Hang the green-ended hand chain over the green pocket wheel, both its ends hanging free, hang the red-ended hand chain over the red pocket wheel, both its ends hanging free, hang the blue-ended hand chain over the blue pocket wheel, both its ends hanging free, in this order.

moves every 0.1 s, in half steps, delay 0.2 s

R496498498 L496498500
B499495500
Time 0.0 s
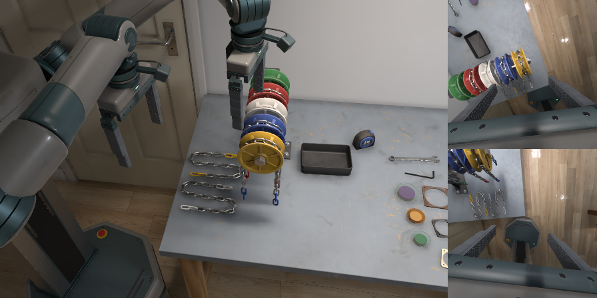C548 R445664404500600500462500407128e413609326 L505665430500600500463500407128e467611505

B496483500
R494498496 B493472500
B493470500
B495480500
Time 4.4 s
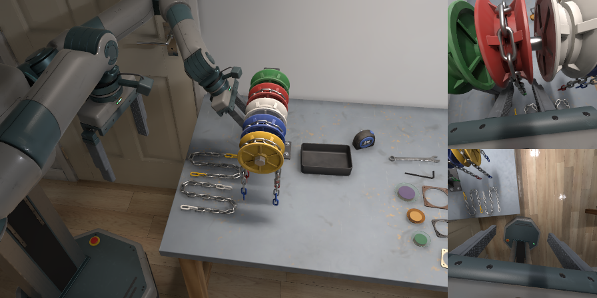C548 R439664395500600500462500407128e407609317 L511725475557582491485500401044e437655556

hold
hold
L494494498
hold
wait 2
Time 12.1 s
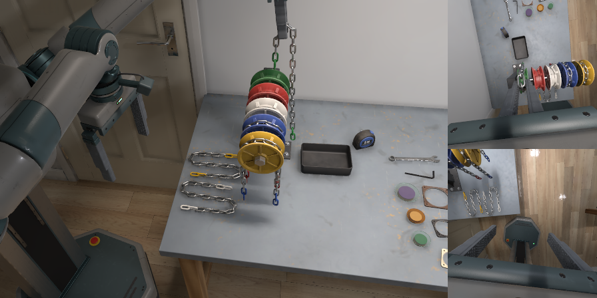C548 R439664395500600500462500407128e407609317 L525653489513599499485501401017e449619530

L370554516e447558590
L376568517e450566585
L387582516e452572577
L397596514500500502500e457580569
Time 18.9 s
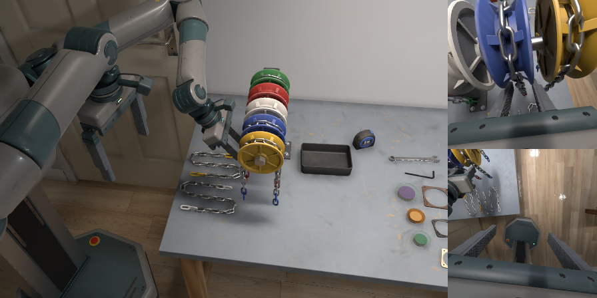C548 R439664395500600500462500407128e407609317 L507725443557582492485500401017e460647529

hold
L486496501500500504500
L466496503501500512500
L435484509504500524500e492474505
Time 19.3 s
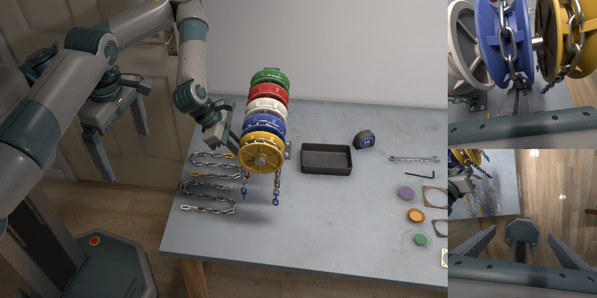C548 R439664395500600500462500407128e407609317 L507725443557582492485500401017e460647529

L409466513505502534500e485462507
L393442516507500541500e479446512
L389416516507500543500
L401394513507500541500
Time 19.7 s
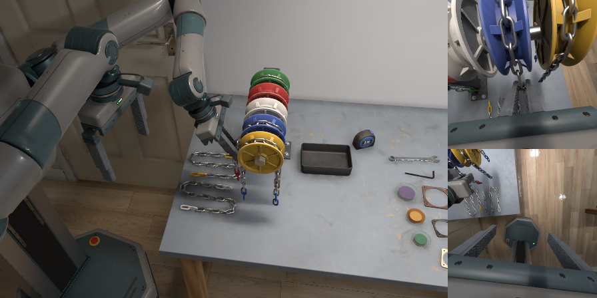C548 R439664395500600500462500407128e407609317 L495721445543590493485500401017e457642531

L419378510507500537500
L443366508506500531500
L468360504504500524500e483438489
L492356499505500520500e487438481
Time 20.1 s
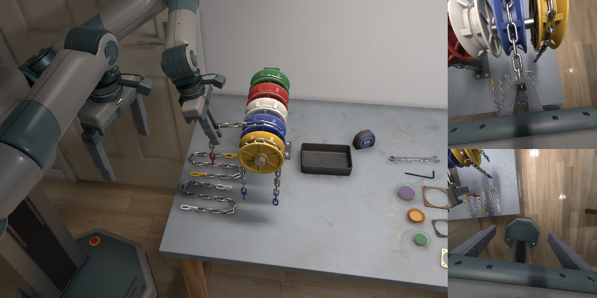C548 R439664395500600500462500407128e407609317 L482703447524597496485500401017e453632533

L512358495503500514500e492438471
L535362491503500510500e499444462
L555368488502500506500e503448454
L573378487e510452445
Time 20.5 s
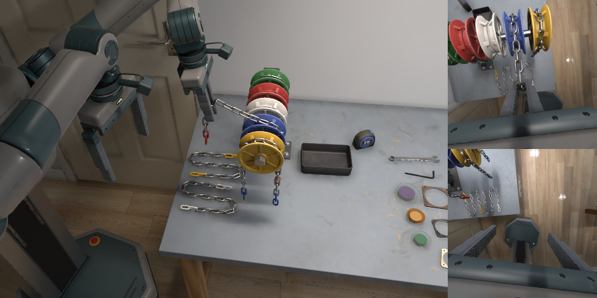C548 R439664395500600500462500407128e407609317 L483681446514599498485500401017e451622529

L589388485e515458437
L604402482e521464427
L616418481e526470418
L620434479e531478412
